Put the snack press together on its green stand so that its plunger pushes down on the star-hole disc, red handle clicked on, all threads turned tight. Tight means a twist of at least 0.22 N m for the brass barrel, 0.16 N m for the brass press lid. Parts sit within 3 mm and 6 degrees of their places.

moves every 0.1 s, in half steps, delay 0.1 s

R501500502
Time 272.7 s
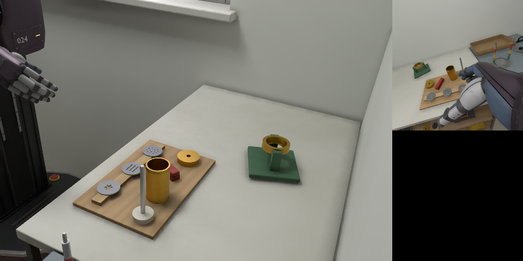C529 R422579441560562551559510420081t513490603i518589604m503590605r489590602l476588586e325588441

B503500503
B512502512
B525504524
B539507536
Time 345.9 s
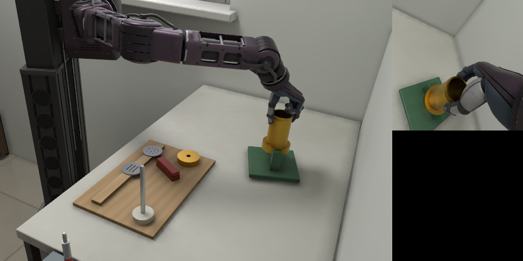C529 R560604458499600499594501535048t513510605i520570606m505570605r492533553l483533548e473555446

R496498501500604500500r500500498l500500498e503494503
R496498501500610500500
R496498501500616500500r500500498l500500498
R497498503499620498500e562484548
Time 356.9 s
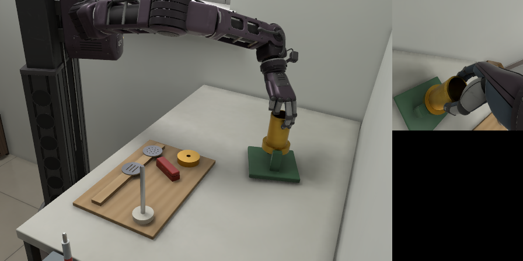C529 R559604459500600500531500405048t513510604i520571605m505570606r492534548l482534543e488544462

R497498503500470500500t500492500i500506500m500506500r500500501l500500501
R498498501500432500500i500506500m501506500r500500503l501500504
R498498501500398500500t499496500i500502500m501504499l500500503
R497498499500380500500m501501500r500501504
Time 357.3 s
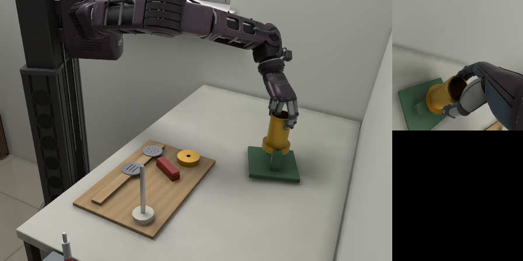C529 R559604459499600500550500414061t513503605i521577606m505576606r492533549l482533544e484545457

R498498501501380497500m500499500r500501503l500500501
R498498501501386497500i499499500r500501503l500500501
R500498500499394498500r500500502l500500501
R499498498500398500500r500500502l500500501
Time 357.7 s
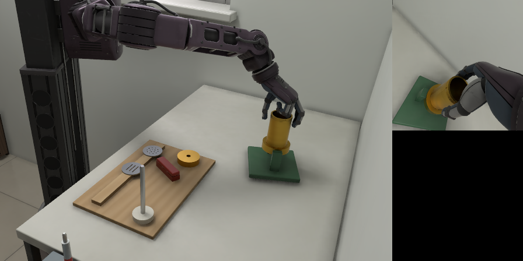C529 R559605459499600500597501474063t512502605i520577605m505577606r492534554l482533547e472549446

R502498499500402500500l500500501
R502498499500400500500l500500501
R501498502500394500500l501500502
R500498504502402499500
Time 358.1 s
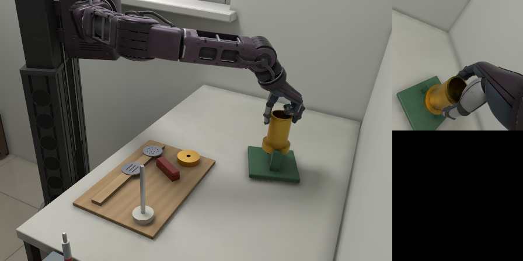C529 R559604458499600499592501540062t512502605i520577605m505577606r492534555l482533548e473555446

R498498507501436497500
hold
hold
hold
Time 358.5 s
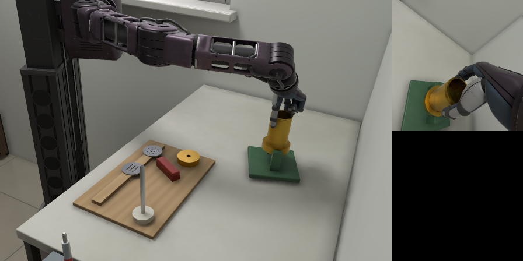C529 R560604459500600500564500576062t512502605i520577605m505577606r492534556l482533550e482559453

R498498501500500500500
hold
Rt500505500i500496500m500495500
R499498503
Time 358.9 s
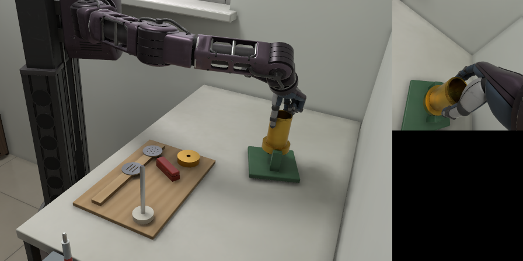C529 R560604459500600500564500576062t512502605i520577605m505577606r492534556l482533550e482559453

R499498503500502500500i500496500m500495500
Rt500504500i500496500m500495500
R498500501500504500500t500504500i500496500m500495500
R498498501499504498500t500504500i500496500m500495500
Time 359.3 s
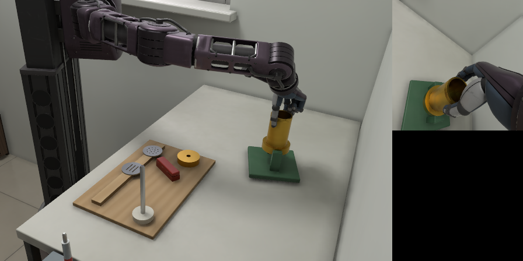C529 R560604459500600500565500576052t512507605i520572605m505571606r492534556l482533550e482559453

R498498501499506498500t500499500i500495500m500500499
R498498501500506500500t500504500i500499500m500497499
R498498501500518500500t501511500i500497500m500495499r500500498l500500499
R497498499498554501500t501517498i499494499m500492498l500500498
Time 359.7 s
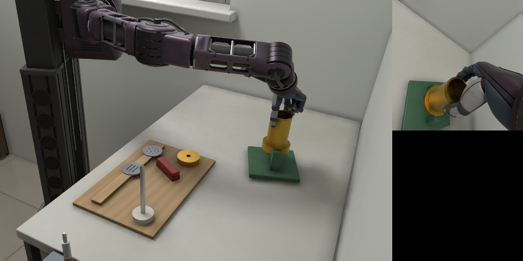C529 R560604459500600500567500574050t512507605i520569606m505570605r492534556l482533550e481559452

R496498500498586501500r500500497e443472460
R494498502499600498500i499492499m499491498l500500498
R497498503501598497500r500500498l500500498
R497498503501588497500m500490499r500500498
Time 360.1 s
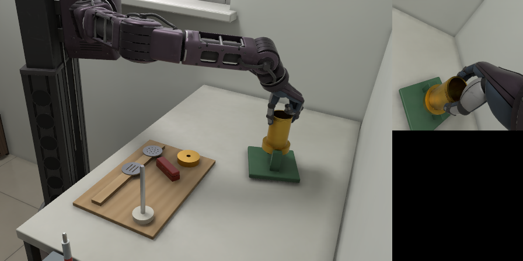C529 R559604458499600499593501536048t513510604i520570605m505570605r492534553l482533548e473555446

R496498501500574500500r500500498l501501498
R496498501500550500500
R496498501500526500500t503514499m499489498r500500498l500500498
Re501492502
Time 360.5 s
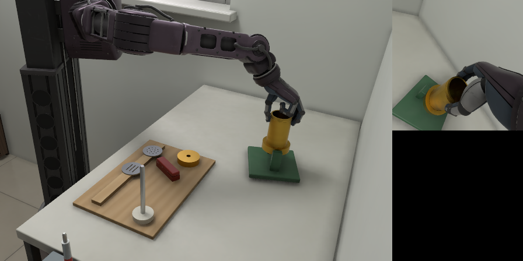C529 R559604459500600500599500487048t511510604i520569605m506570605r492534551l483534545e471551445

hold
Rr500501498l500501499
hold
R496498501500512500500
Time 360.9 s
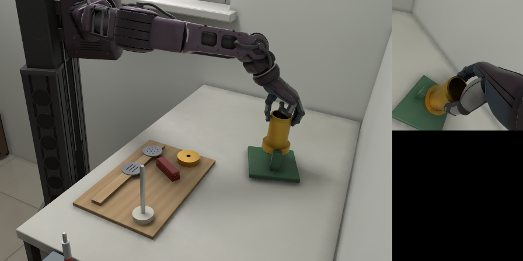C529 R559604459500600500599500483048t512510605i520570605m505570605r492534549l482534544e471550446

R496498501500552500500e514502509
R496498501500582500500r499501499l500501499
R496498501500566500500
R496498501500532500500
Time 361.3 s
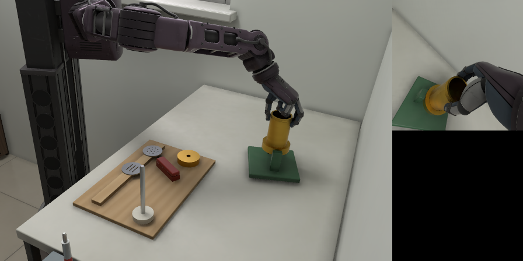C529 R559605459500600500590500457047t512510605i520570605m505570605r492535548l482535543e474550448

Rt506514498r500501500
hold
Rt508514499
R494498500500518500500t508519497i498490499m499487497
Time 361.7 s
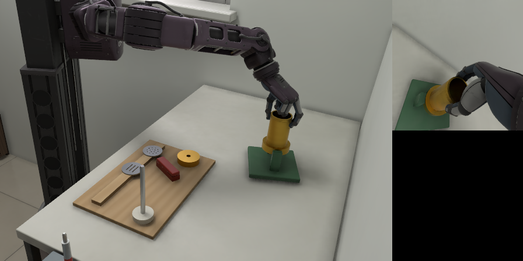C529 R560605459500600500584500446047t510510604i521569605m506570605r492536547l482536542e476549449

R494498502500540500500t508520497i497489499
R495498504500542500500t507520497
R497498503499526503500t508520497i497488499
hold
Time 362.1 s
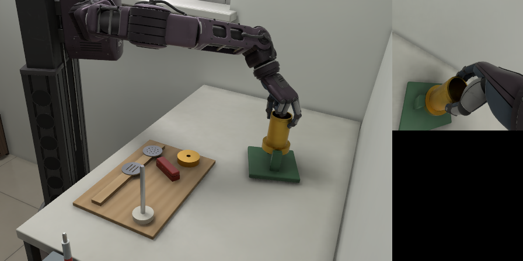C529 R560604459501600500573499432046t510510604i521569605m505570605r492536547l482536542e478549451

R494498500
R494498500500504500500t511520497m499486497
hold
hold
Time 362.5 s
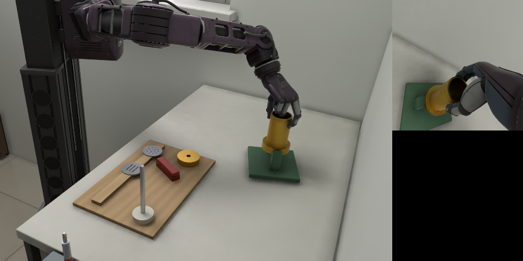C529 R560604459500600499571499430046t509510604i522569605m506570605r492536547l482536542e479549452

Rt509514498i497492499m500490498
Rt502504500i499498500m500497500
Rt500499500i500501500m500501500
Rt499497500i500503500m500503500
Rt500494500i500505500m500505500
Rt501489500i499510500m500511500r500500503l500499501
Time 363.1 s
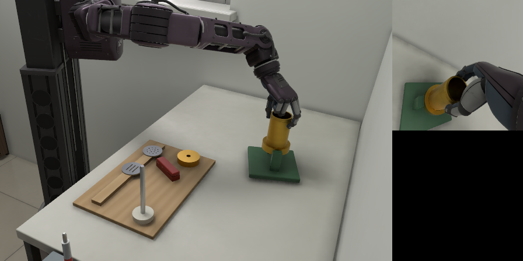C529 R559604458500600500570499429052t510508604i522572605m506572606r492536547l482536542e479549452

Rt502491500i498508500m500507500l500499503
Rt502495500i498504500r500498506l501498506
Rt502499500i499500500r500499503
Rr500500503l500500502
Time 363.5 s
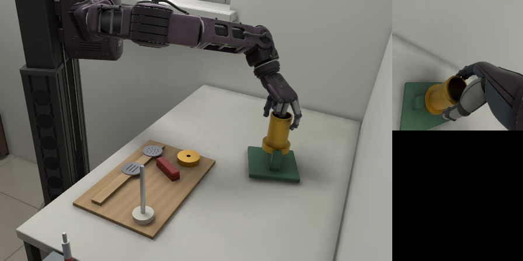C529 R559604459500600500570500429069t511499604i520580606m506580606r492535552l482534547e479549452

Rr500500502l500500501
Rl500500501
Rl500499502
Rr500499501
R499494503
R499478503
R495462498502502499500
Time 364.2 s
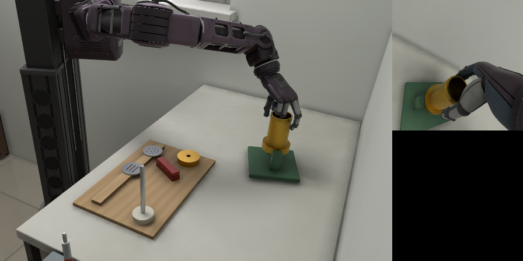C529 R559604459500600500570500429068t512499604i520580606m506580606r492534555l482533550e479549452

R485452484505506496500
R471450464507510491500
R451454442511516485500
R436460424514522481500
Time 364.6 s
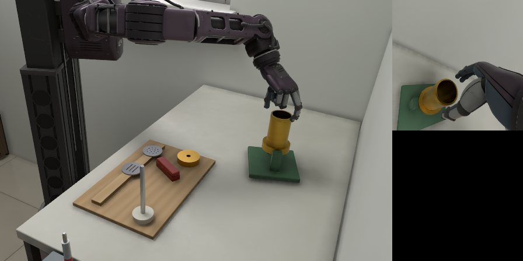C529 R557597456503600502568500426068t512499604i520580606m506580606r492534555l482533550e475547449

R424466418516524481500
R416472419515524479500
R411476423515526477500
R408480427513526478500
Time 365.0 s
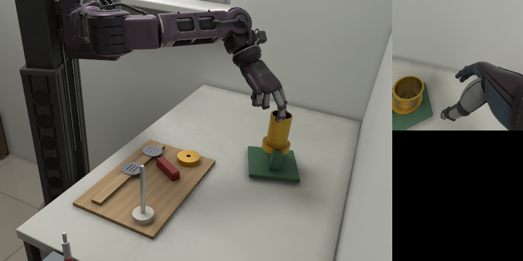C529 R544590440517598511556500417068t512499604i520580606m506580606r492534555l482533550e457551438

R405484430513524478500
R405490434511524478500
R402494438510524477500
R400498443508524477500
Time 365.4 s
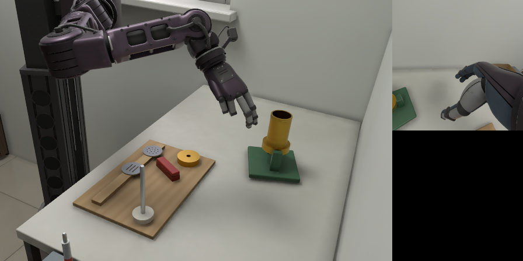C529 R527586426534593515541500409068t512499604i520580606m506580606r492534555l482533550e436562433

R398502448507524476500e390558516
R395506451507526476500e385540524
R394514456506526476500e380524533
R393520458504524477500
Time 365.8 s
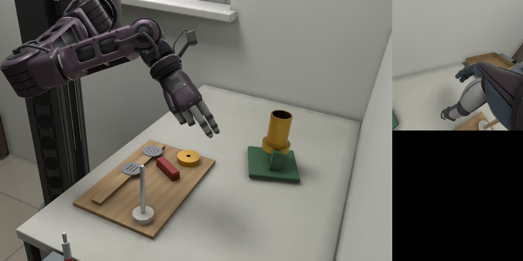C529 R507587415551585513525500403068t512499604i520580606m506580606r492534555l482533550e414573435

R394528465503524475500
R396538470503524475500
R401552477502524473500e412568576
R406564481500524474500e425576583
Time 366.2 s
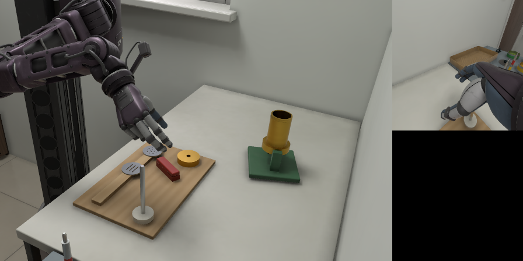C529 R487591407566575506509500400068t512499604i520580606m506580606r492534555l482533550e393580445

R422578488500524474500e443576583
R439586492499524477500e442520564
R459584499498520479500e449470535
R473576502498516484500e464452512
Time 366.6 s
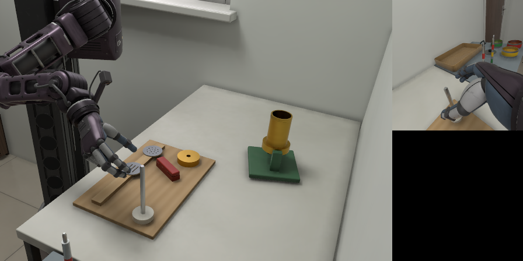C529 R471605403579561494492500400068t512499604i520580606m506580606r492534555l482533550e379592460

R487560505499512487500e486476503
R495544504499508492500e498496501
R501522504e502502499
R501508502499502498500e502502499
